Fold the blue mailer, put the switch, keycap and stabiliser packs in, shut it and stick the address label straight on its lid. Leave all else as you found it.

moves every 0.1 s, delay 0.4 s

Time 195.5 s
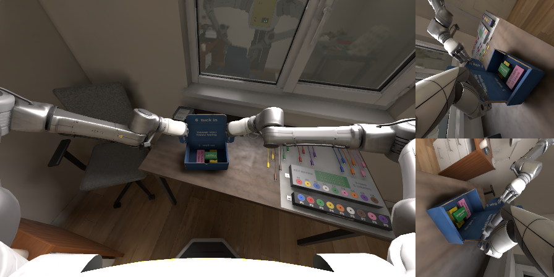C549 R531632372496582556400500492000t517540633i518555634m507547569r489545561e629568302 L469632372502582557400499504000t517460633i518445634m507453570r489455562e377547309 E500549

R492501497501518502500t502525489 L509501496501483498500t502476490
R492501497502518502500t502525489 L509501497501483498500t502476490
R492500498502518502500t502525489 L509501498501483498500t502476490
R492501498501517502500t502525489 L509501498502483498500t502476490
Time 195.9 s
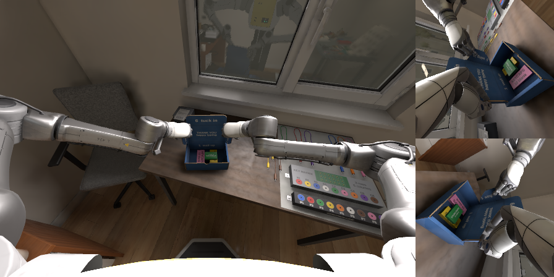C549 R528633370508582557401498517000t517540633i518554634m507548568r489547560e626584299 L472633370490582557402502479000t517460633i518445634m507452568r489453560e378554309 E500549

R492501499501517502500t502525489 L510501498502484498500t502476490
R494502497503513502500t502525489 L508503496503488498500t502476490e515516508
R498505492507505501500t502525489i505477488 L504506492507496498500t502476490e505518500
R502508488510498500500t502525489 L500508488511502499500t502476490
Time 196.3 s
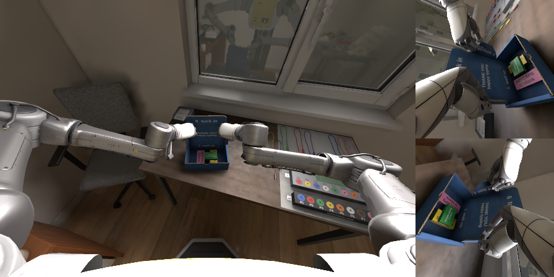C549 R525633369519581555409494541000t517540633i518554634m507548568r489547560e619597298 L475633369478582554410505456000t517460633i518445634m507452568r488453560e383561313 E500549

R503509486511496500500t502525489 L499510486512505500500t502476490
R502510487512496500500t502525490 L499511487511505500500t502477490
R502511488512495500500t502524490 L499512488511505501500t502477490
R502512489511495499500t502524490e507511477 L498513488511505501500t501477490
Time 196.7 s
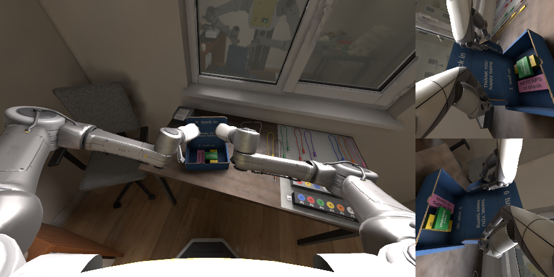C549 R523633368525580555417488555000t517540633i518555634m507548568r489547560e612606296 L477633368473580554419511442000t517459633i518445634m507452568r488453560e388568314 E500549

R503513490511496499500t502524490 L498514489512505501500t501477490
R503513490511496499500t502524490 L499515490512505501500t501477490
R503514491511496499500t502524490 L499515491511505502500t501477490e500517492
R503514492511496498500t502524490 L499515492511505502500t501477490e500514493
